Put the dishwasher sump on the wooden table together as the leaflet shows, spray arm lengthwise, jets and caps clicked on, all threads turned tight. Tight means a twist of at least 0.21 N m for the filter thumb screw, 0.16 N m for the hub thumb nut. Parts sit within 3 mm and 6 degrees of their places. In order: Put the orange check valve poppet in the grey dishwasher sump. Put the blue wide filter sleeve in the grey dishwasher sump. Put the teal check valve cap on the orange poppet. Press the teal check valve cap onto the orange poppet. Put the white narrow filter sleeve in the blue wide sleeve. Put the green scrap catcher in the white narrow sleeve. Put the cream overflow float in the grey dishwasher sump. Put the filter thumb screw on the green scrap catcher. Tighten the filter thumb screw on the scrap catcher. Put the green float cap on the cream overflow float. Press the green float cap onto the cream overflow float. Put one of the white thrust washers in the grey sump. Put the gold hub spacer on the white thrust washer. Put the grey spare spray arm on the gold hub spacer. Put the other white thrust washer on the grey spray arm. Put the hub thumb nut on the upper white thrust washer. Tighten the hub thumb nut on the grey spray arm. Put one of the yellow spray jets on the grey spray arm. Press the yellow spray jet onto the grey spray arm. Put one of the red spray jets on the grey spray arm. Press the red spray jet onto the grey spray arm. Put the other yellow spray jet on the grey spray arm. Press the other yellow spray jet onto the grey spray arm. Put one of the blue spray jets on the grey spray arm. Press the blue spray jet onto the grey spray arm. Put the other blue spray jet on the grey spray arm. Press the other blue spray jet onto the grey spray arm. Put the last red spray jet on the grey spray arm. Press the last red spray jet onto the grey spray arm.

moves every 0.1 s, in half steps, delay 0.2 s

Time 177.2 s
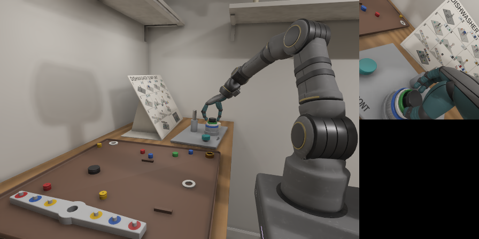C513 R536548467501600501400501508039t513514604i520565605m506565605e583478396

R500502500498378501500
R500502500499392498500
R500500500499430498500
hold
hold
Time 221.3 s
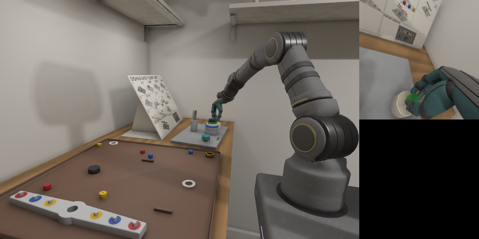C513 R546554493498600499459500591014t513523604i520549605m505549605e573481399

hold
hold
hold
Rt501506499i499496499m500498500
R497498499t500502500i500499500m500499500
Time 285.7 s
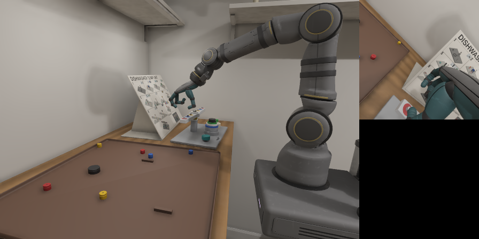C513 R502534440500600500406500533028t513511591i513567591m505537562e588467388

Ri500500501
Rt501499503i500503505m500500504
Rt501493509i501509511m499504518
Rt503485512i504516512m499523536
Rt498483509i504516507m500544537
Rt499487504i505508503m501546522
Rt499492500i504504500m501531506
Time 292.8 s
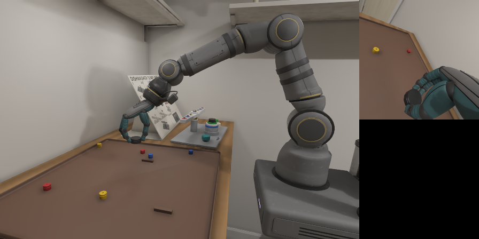C513 R473545391500600500404500471025t513519604i520557605m505556605e571471394

R593462581499470498500
R590464587499470498500
R584464593500470500500
R579466599499470498500
R570468605499468498500
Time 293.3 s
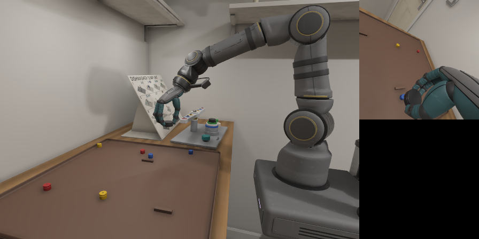C513 R495536409500600500413500451025t513519604i520557605m505556605e583468390

R565470611499468498500
R559476617500470500500
R554482620500470500500
R544492623501472497500
R538498625501472497500
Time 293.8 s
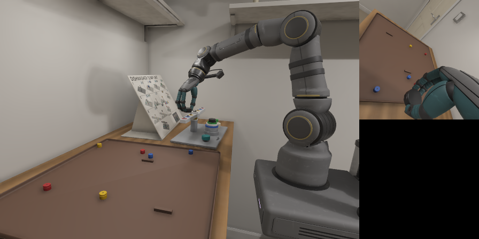C513 R509530434499600500428499431025t513519604i520557605m506556605e580470400

R529504626502472499500
R524506624500472500500
R518510619500474500500
R514516609500478500500
R508524580502486499500
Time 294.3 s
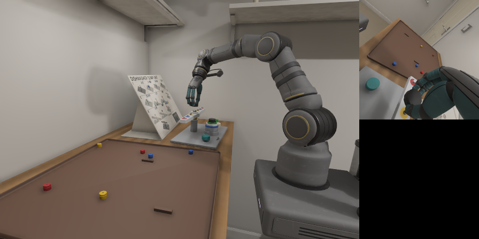C513 R516531463500600499445500416025t513519604i520557605m505556605e571482422

R502528548503492501500
R498520520
R499510506
R498502501500500500500
hold
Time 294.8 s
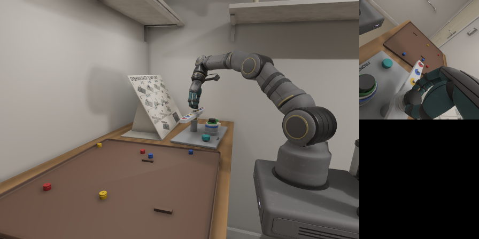C513 R517536474500600500451500413025t513519604i520557605m505556605e567493432

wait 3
R500498500
R500500500
R501502497
R501506497
R499506498
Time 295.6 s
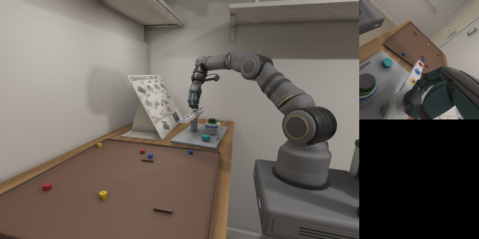C513 R517536474500600500451500413025t513519604i520557605m505556605e567493432

R500508500
R500508500
R500506500
hold
Rt503514497
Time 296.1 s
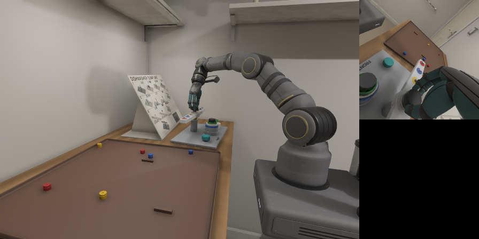C513 R517538474500600500451500413025t512519604i520557605m505556605e567493432

hold
hold
R500500500500544500500t502516496i499491498m499493498
R500500500500588500500
R502498499501618502500t502517496
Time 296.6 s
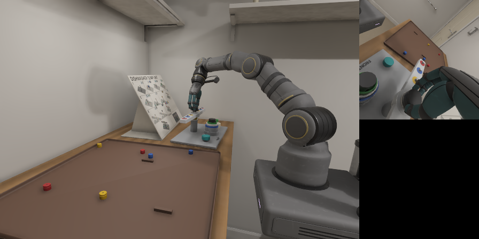C513 R517538474500600500446500416025t513519604i520556605m505556605e568491431

R502498499500624500500
R502498499500626500500
R501498497500626500500
R501498497500624500500
R501498497500622500500
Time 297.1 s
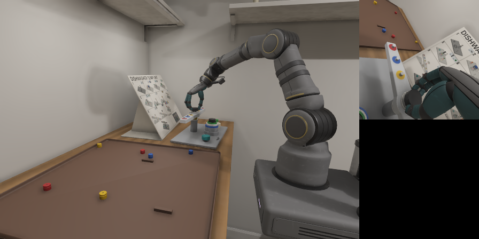C513 R517538474500600500400500497025t512519604i521556605m504556605e578474411

R501498497500612500500
R501498497501600502500
R499498498501592502500
R498500497500588500500t504514496i498489497m500491497
R498498497500588500500
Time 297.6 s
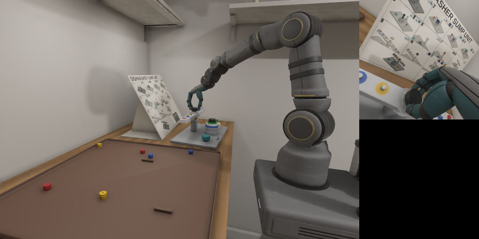C513 R517538474500600499433500574025t512521604i521558606m504558605e582469397

R498498497502594499500
R499498498501608497500
R497498499501620497500
R497498499502624499500
R497498499502626499500
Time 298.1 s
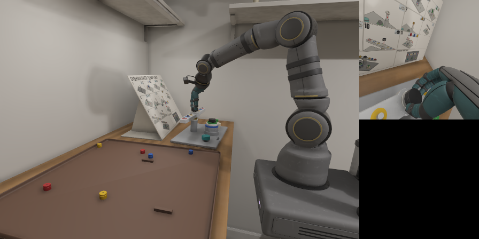C513 R517538474499600499506501600025t513520604i521558606m504558605e575470397

R497498499501626497500e410552549
R497498499501626497500
R497498499501626497500
R496498498499606498500
R496498498499564498500
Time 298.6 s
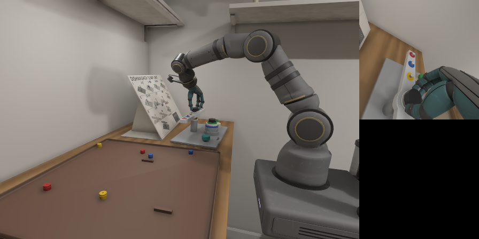C513 R517538474499600500587501549025t513520604i521557606m504557605e555482408

hold
hold
hold
R497498499500498500500t502512498i498491498m501493498
R498500501500494500500t501504499i499497499m500497499
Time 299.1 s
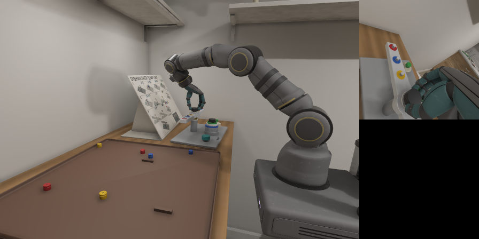C513 R517538474499600500597501523025t513520604i521557606m504557605e550489413

R498500501500484500500t500499500i500501500m499500500
R499500503499470498500t500499500m499501500
R499500503500440500500t500499500i500502500m500502500
R501500502500408500500t500498500i500502500m500503500
R502498499500388500500t500495500i500506500m500506500
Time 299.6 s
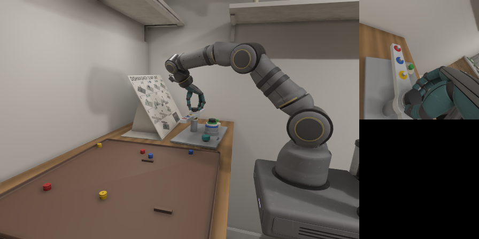C513 R517538475499600500591501541029t513518604i520559606m504559606e553485410

R502498499502382499500t500495500m501506500
R500500500502382499500m501504499
R500500500500382500500t499500500
R499500498500382500500
R500498500501384502500
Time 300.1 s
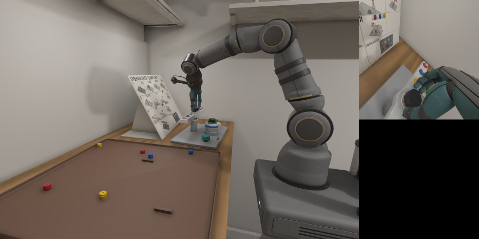C513 R517538474500600500522500597040t513513604i520565606m505565605e572471399

R498500501501392502500m500499500
R499498503501402502500
R499498503500410500500i500499499
R499498503500410500500
R498500504500408500500
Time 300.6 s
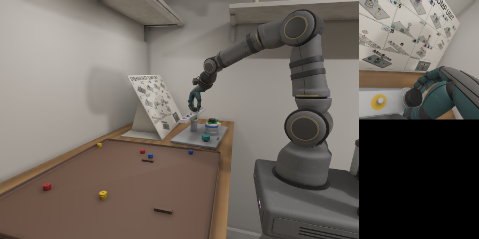C513 R517538474500600499443501582038t512514604i520565606m505564605e582469396

R498498504501400502500
R497498502501390502500
R497498502501384502500
R496500500499380503500
R498500501498380501500
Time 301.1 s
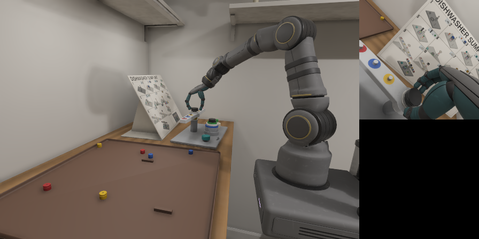C513 R517538474501600500401501515038t512514604i520564605m505564605e580472407

R500500500500380500500e473564597
R500502500500380500500
R502502499500382500500
R502500499500412500500
R500500500500454500500
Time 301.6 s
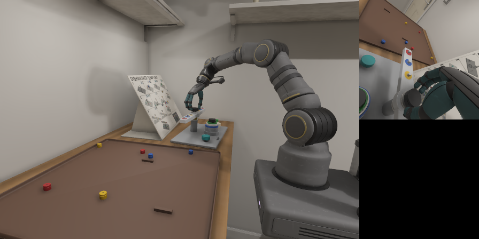C513 R517538475500600500431500428038t512514604i520564605m505564605e572487428

hold
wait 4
R499498498
hold
hold
hold
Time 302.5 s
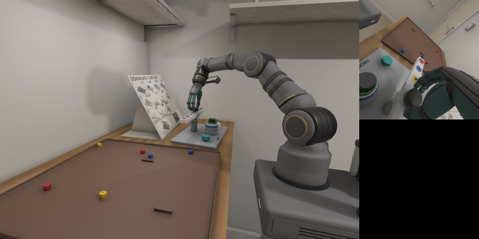C513 R517538474500600500447500415038t512514604i520564605m505564605e569491432

Rt500501500
Rt500505500i500496500m500496500
hold
Rt500504500i500496500m500496500
Rt500504500i500496500m500496500
Rt500501500i500496500m500496500
Rt500499500i500499500m500501500
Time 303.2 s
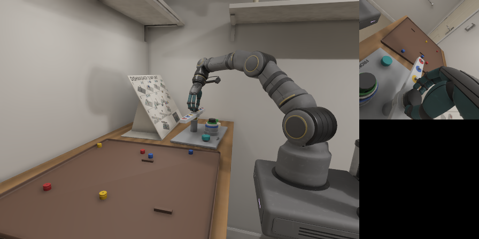C513 R517538474500600500447500415029t512518604i521560605m505560605e569491432

Rt501505499i499499500m500499500
Rt501512497i499497499m500496498
Rt501514497i499495499m500494498
R499500498t501511498i499496499m500495499
R499500498500530500500t501511498i499495499m500495499
R497498499500572500500
R499498498500606500500t501512497i499495499
R499498498498620501500
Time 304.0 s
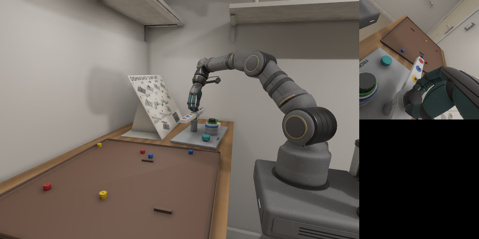C513 R517538474500600500438500422026t512520604i520558605m505558605e572487428

R499498498498624501500t501513497i499495499m500495498
R500498500500624500500t502515496i499494499m500494498
R500498500500622500500t502516496i499493499
R500500500500622500500
R500500500500614500500m500493498
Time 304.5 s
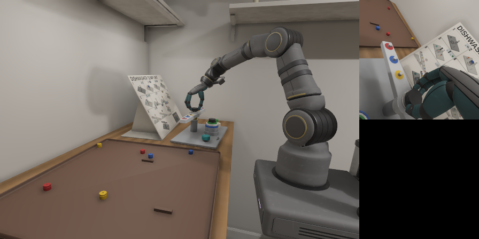C513 R517538474500600499400500505025t512520604i520558605m505558605e580472407

R497500499502604499500
R497498499502594499500
R497500499502590499500
R498500501500590500500
R498500501502594499500
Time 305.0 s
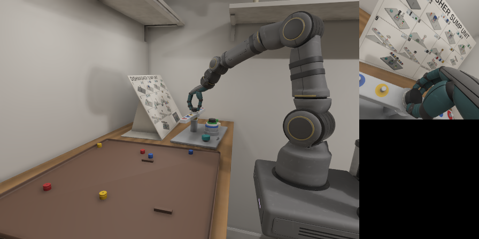C513 R517538474500600499438501579025t512521604i520559605m505559605e582469396

R498498501501606497500
R498498501501616497500
R499498503501622497500t503514496
R499498503501624497500
R499498503501624497500
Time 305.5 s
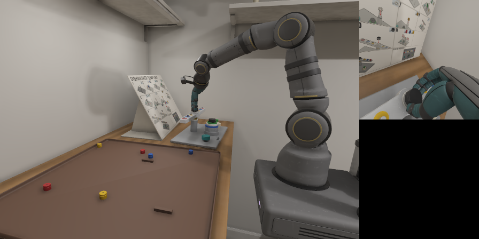C513 R517538474498600499525501597025t512521604i520559606m505559605e572472399

R498498501501624497500
R498498501501624497500
R500498500499606498500
R500498500499566498500
hold
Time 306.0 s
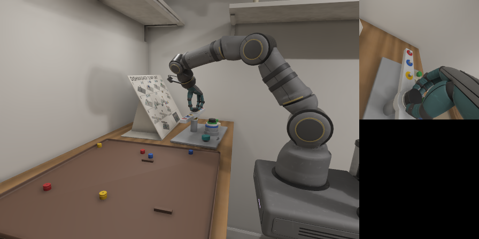C513 R517538474499600501591500542025t512521604i520558605m505558605e552486410

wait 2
R500498500500500500500
hold
Rt501509498i500495499m500496499
R500498500500498500500t500501500i500499500m500499500
R500500500500492500500t500499500i500501500m500501500
R500500500500482500500t500499500i499502500m500501500
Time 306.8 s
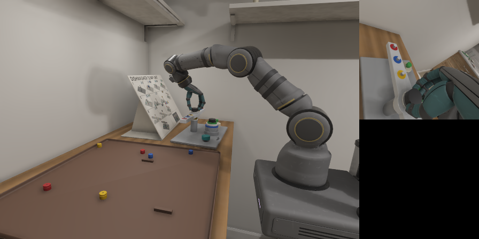C513 R517538474500600500597500524025t512521604i520559606m505559605e550489412

R498500501500462500500t500498500i500502500m500502500
R498500501500430500500t500498500i500503500m500503500
R500500500500402500500t500495500i500504500m500505500
R502498499500388500500t500496500
R502498499500384500500m500502500
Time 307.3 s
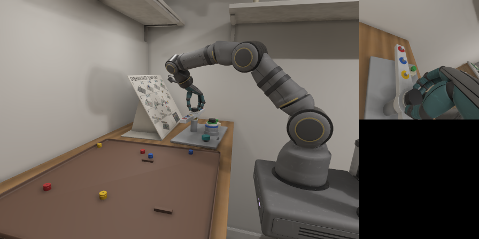C513 R517538474500600500585500553032t512517604i520562606m505562605e557481406

R500500500500382500500
R500500500501382502500
R500500500501382502500
R497500499500386500500
R498498501500396500500
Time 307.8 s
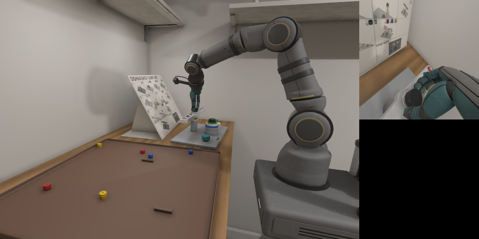C513 R517538474500600500508500600038t512514604i520565606m505565606e576470397

R499498503500404500500
R499498503501408502500
R500498504501410502500
R498498504501406502500
R497498502501398502500
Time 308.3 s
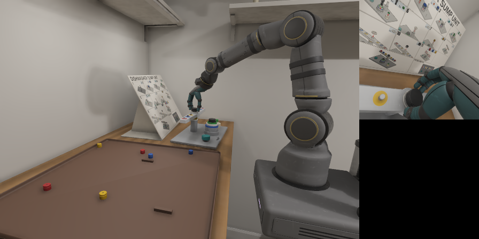C513 R517538474500600499434501575038t512514604i520565606m505565606e582469397

R497500502501388502500
R498500501501382502500e484530583
R498500501500380500500
R498500501498382501500
R498500501500382500500
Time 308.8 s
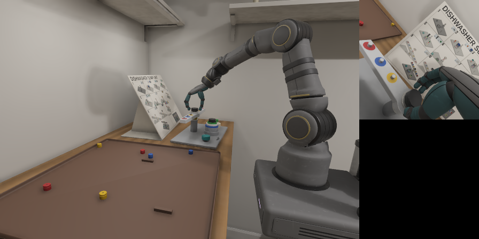C513 R517538474500600500400500501038t512514604i520565606m505565606e579474412

R500502500500382500500
R502502499500392500500
R502500499499428498500
hold
hold
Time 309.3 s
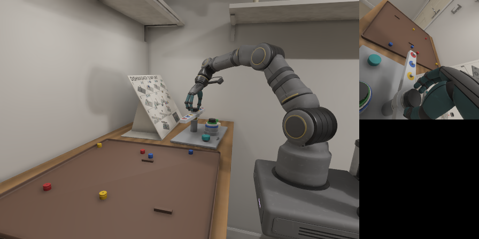C513 R517538474500600500438500422038t512514604i520565606m505565606e570490430

R500500500500500500500
hold
Rt501504500i500495500m500496500
Rt501506500i500494500m500495500
Ri500494500m500494500
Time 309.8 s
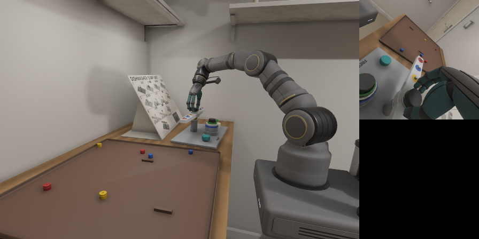C513 R517538474500600500444500417034t513516604i520562606m505563606e570491431

Rt500504500i500493500m500494500
Rt500499500i500498500m501494500
Rt500503499i500497499m500498499
Rt501510498i499494498m500497498
Rt501516496i499492498m500494497
R500498500500510500500t501517496i499491498m500493497
R497498499500546500500m500492497
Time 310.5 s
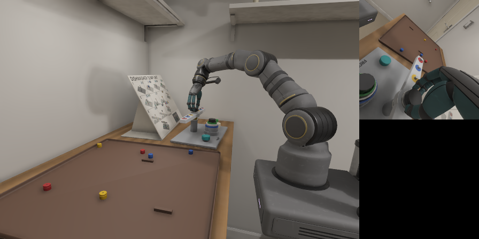C513 R517539474500600500444500417026t513519604i520557606m505558605e570491431

R497498499500586500500
R499498498500612500500
R500498500500620500500t502517496m499493498
R500498500501622502500
R500498500501622502500t502515497i499493498m499494498
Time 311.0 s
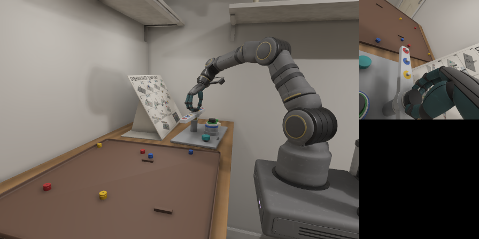C513 R517539474501600500406501467025t512519604i521556606m506557605e577478418

R500498500500622500500t502512497i499494498m500495498
R500498500500618500500t503513497m500494498
R500498500500608500500t503515497i498492498m500493498
R500498500500598500500t504516496i498491498m500492497
R497498499500592500500m500491497
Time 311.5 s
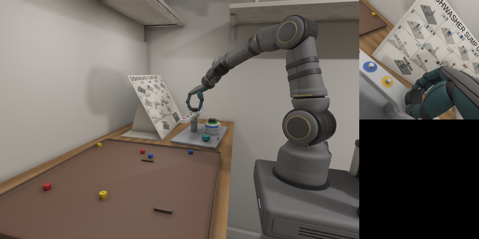C513 R517539474500600499418501557025t512520604i521557605m505558605e582469399

R497498499502590499500t503515496
R497498499502590499500
R498498501502598499500
R498498501502610499500
R498498501501618497500
